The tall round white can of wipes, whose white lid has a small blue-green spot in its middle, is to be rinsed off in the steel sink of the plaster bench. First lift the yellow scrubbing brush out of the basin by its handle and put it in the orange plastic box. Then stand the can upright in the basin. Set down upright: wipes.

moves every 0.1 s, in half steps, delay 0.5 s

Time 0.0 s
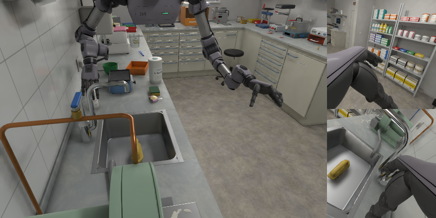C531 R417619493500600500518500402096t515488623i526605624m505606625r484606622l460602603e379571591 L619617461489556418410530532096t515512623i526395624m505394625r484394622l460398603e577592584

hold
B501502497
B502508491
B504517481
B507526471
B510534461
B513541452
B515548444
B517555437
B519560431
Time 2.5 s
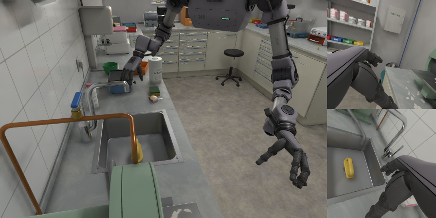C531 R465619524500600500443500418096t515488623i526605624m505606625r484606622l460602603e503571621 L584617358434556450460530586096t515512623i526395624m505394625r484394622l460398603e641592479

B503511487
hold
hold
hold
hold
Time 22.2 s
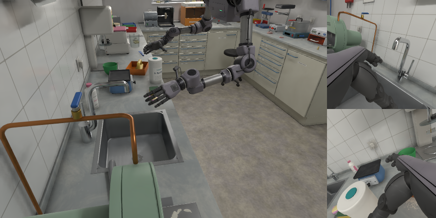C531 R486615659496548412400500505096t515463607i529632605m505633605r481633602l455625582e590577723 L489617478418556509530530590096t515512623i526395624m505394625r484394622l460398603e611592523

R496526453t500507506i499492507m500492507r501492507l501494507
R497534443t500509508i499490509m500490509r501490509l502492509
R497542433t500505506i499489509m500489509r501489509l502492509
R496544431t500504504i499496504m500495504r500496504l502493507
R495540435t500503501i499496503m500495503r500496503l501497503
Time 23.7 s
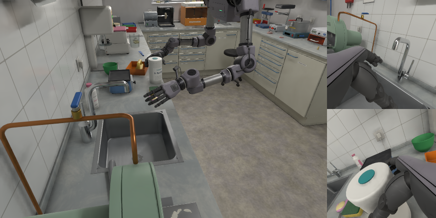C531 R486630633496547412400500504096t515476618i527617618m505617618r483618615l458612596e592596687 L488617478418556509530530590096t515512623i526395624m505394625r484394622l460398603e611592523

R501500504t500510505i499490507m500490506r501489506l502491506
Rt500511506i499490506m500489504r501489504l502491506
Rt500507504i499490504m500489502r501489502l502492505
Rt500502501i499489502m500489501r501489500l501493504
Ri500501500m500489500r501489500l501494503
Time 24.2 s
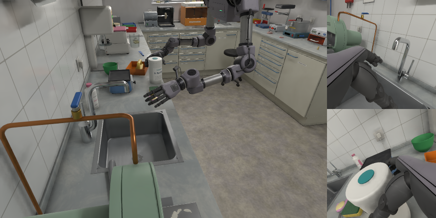C531 R486630634496547412400500504096t515476617i527616618m505616619r483616616l458610597e593596687 L489617478418556509530530590096t515512623i526395624m505394625r484394622l460398603e611592523

Rm500489500r501490500l501494503
Rt501504502i500503499m500494500r500499500
Rt500517505i500494502m500498500l500499500
Rt501532506i499486503m500495500l500502499
Rt501543505i499482503m500491500
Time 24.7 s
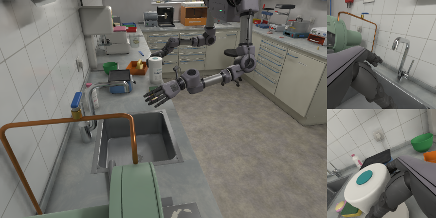C531 R486630635496547412400500504096t515485622i526602625m505600625r485599622l461597606e593595688 L488617478418556509530530590096t515512623i526395624m505394625r484394622l460398603e611592523

Rt501539504i499482503m500488500
Rt501538503i499479503m500486499r500499500l500499501
hold
R504494501
R508482506
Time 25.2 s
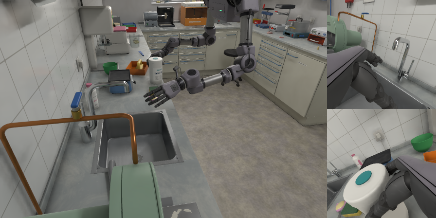C531 R486630635496547412400500504096t515488623i525601626m505596625r485594622l462592608e593595688 L489617478418556509530530590096t515512623i526395624m505394625r484394622l460398603e611592523

R513462511
R516438514t506540504i499483502
R521428509
R523430502500502500500t509540504
R522442498
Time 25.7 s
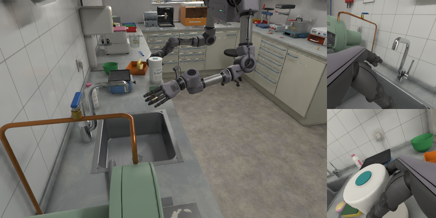C531 R486630635496547412400500504094t513489623i525600626m505595625r485593622l462593608e593595688 L488617478418556509530530590096t515512623i526395624m505394625r484394622l460398603e611592523

R515456496
R510474499
Rm499489500
hold
hold
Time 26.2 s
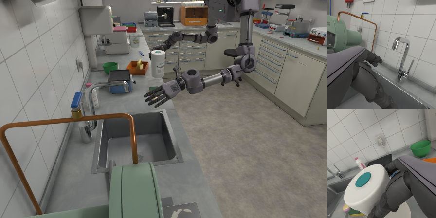C531 R491616637496547412400500505094t511488623i525599626m505594625r485593622l462592608e599593694 L489617478418556509530530590096t515512623i526395624m505394625r484394622l460398603e611592523

hold
hold
B501501501
B504504507
B509510517
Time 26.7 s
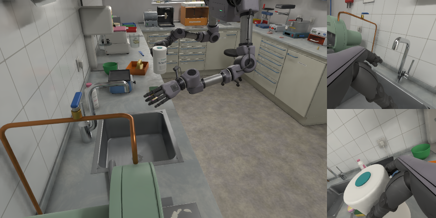C531 R494610637495547412400500505094t513488623i525599626m505594625r485593622l462592608e601592695 L489617478418556509530530590096t515512623i526395624m505394625r484394622l460398603e611592523

B517519531
Rt507540504m499489500 B524527544
R497498495 B529535555
B533540564
B538546572
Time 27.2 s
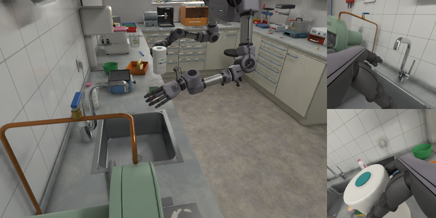C531 R493610634496547412400500504094t513488623i525599626m505594625r485593622l462592608e600592695 L490617476418556508529530591096t515512623i526395624m505394625r484394622l460398603e611592523

B540548577
B541551580
B542552582
B541550579
B539548577
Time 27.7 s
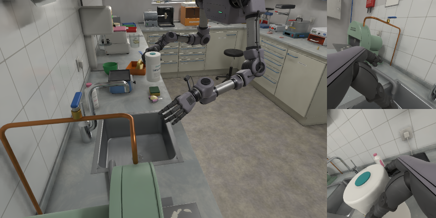C531 R481610594513547413401500486094t515488623i525599626m505594626r485593622l462592608e578592675 L507617438418556493512530595096t515512623i526395624m505394625r484394622l460398603e617592508

Rt504539504m499489499 B536545572
B533539563
B528533553
B521524540
B514517527
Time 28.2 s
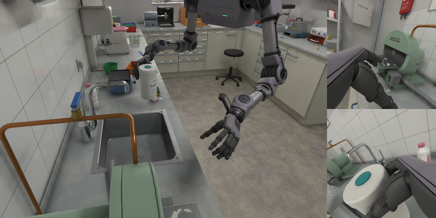C531 R478610530536547420409500459094t515488623i525599626m505594626r485593622l462592608e549592635 L546617387423556470485530594096t515512623i526395624m505394625r484394622l460398603e633592485

B508509515
hold
hold
hold
hold
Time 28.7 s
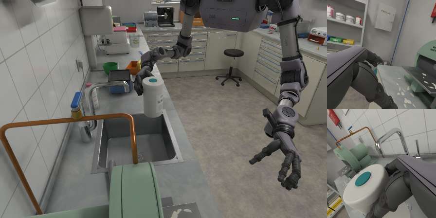C531 R487610486551547428419500442094t514488623i525599626m505594625r485593622l462592608e535592601 L582617359430556456467530590096t515512623i526395624m505394625r484394622l460398603e649592471

hold
Rt506539504m499489500
hold
hold
R498512492
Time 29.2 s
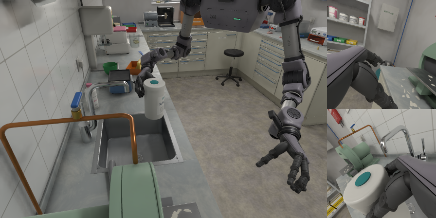C531 R488610483552547429420500441094t514488623i525599626m505594625r485593622l462592608e533592596 L585617358431556455466530589096t515512623i526395624m505394625r484394622l460398603e651592470

R493530481
R489552468
R487568458499502498500
R485582452
R487588450498502499500
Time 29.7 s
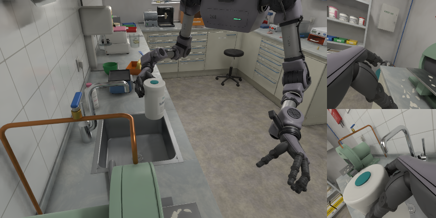C531 R488610483552547429420500441094t515488623i525599626m505594626r485593622l462592608e533592596 L585617358431556455466530589096t515512623i526395624m505394625r484394622l460398603e651592470

R486590448
R488592447499502498500
R490590447t504538504i499484502m499489500
R495592448
R498590447500502500500
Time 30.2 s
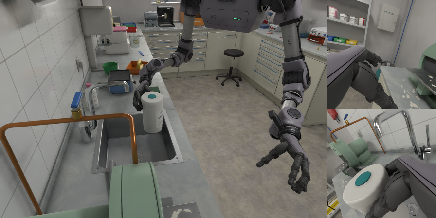C531 R485627473553546429419501441094t515488623i525599626m505594626r485593622l462592608e535596584 L585617357431556454466530589096t515512623i526395624m505394625r484394622l460398603e651592470

R503586450499502498500
R507574457
R506560467
R505540480
R503528487
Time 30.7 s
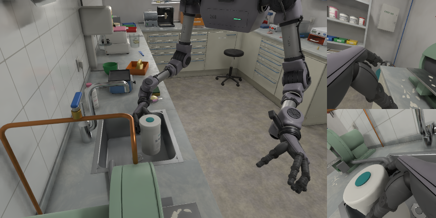C531 R483651459552545428419501442094t514488623i525599626m505594626r485593622l462592608e530598565 L585617358431556454466530589096t515512623i526395624m505394625r484394622l460398603e651592470

R501518489500502500500
R500512492
R501506496
Rt506538504i499484502m499489499
R500500500i499484502m499489499
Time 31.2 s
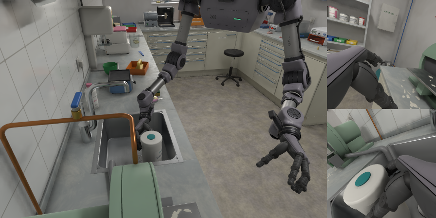C531 R485667450552544427418501442094t514488623i525599626m505594626r485593622l462592608e521596548 L585617358431556454466530589096t515512623i526395624m505394625r484394622l460398603e651592470

Ri499484502m499489499
Ri499484502m499489500
R500504500i499484502m499490500
R500506500i499484502m499490500
R498498501i499484502m499490500
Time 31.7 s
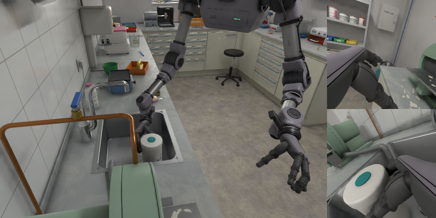C531 R485669449551544426418501443094t514488623i525599626m505594626r485593622l462592608e518594544 L585617358431556455466530589096t515512623i526395624m505394625r484394622l460398603e651592470

Rt502538504i499484502m499490500
hold
Ri499484502m499489499
Ri499484502m499489499
Ri500484502m499489499
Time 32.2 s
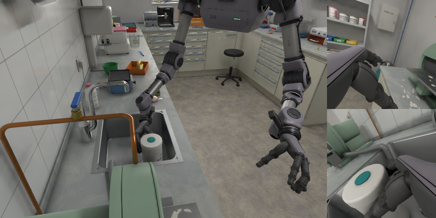C531 R485670449551544426418501443094t517487623i525599627m505593626r485593622l462592608e517594544 L585617357431556455466530589096t515512623i526395624m505394625r484394622l460398603e651592470

R500500500t502528505i500490502m499492500
R500498500t501509503i500496501m500497500
Rt500499500i500501500m500501500
Rr500501500l500501500
R498496501t501500500i500502499m500501500r500502500
R492488508m500501500l500502499
R485480521t501498498i500504498m500503500r500504500l499503499
R477464537502500499500t501494496i501512495m500509500r499508500l498508496
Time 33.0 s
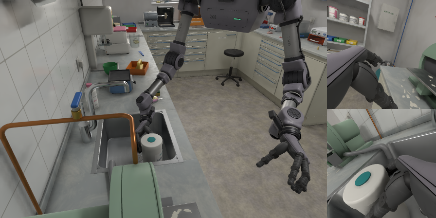C531 R485669449551544426418501443095t514487623i525598627m505594626r485593622l462592608e518594544 L585617357431556455466530589096t515512623i526395624m505394625r484394622l460398603e651592470

R469448549502500501500t501490494i502517492m500515497r499515498l496516491
R463430557505500503500t500488495i502516492m500515495r498518494l496519488
R461416558507500504500t500489492i502514491m500513492r498518491
R462406551510500508500t500488491i501512491m500512492r498515490l497512490
R467400546513500509500i501509493m500511492r499510493
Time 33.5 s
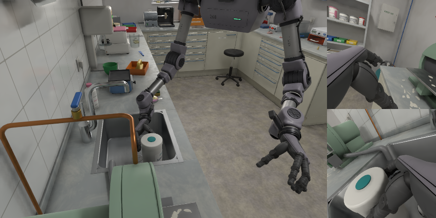C531 R483667451551544426418501443096t514484622i525598627m505596626r485596622l462592608e519595548 L585617357431556455466530589096t515512623i526395624m505394625r484394622l460398603e651592470

R473408538513500509500t501498498m500509494r499505496l499504496
R477420531510500508500t500501500l499503496
R483442521507500504500t500503502
R489460513505500503500
R496478507502500501500t500502501
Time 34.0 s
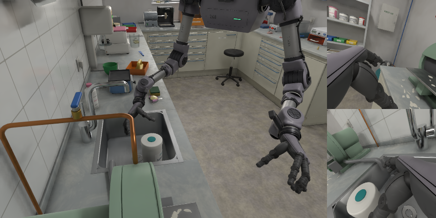C531 R475649464550550430418502443096t515468611i528619616m505616618r482620613l458613595e525598566 L585617357431556455466530589096t515512623i526395624m505394625r484394622l460398603e651592470

hold
hold
R499500498
hold
hold
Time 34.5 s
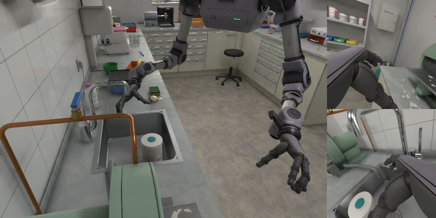C531 R469631472546559434418502443096t515468610i528624611m505625612r482625609l457617592e525597576 L585617357431556455466530589096t515512623i526395624m505394625r484394622l460398603e651592470

hold
hold
hold
hold
hold
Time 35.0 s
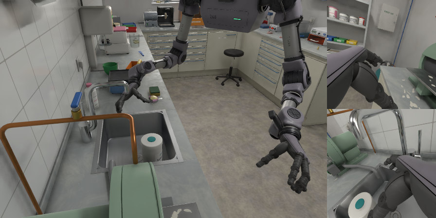C531 R469630472546560435418502443096t515468611i528624611m505625612r482625609l457617592e524597576 L585617357431556455466530589096t515512623i526395624m505394625r484394622l460398603e651592470

hold
hold
hold
hold
hold
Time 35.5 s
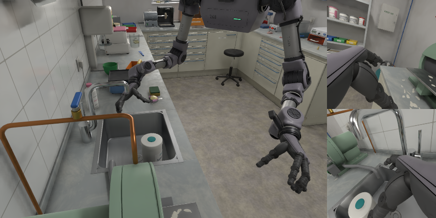C531 R469630472546560435418502443096t515468611i528624611m505625612r482625609l457617592e524597576 L585617357431556455466530589096t515512623i526395624m505394625r484394622l460398603e651592470

done
